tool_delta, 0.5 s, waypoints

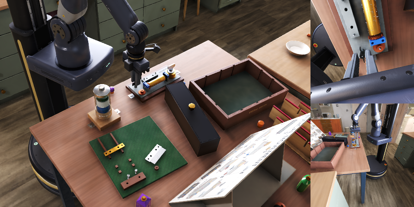R -34 852 955, 0 100 1, 65 0 -76, 17. Base. Camera 1745, 4 72 70, 100 -5 0

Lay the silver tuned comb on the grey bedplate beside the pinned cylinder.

R488522472497497490540 B500500500
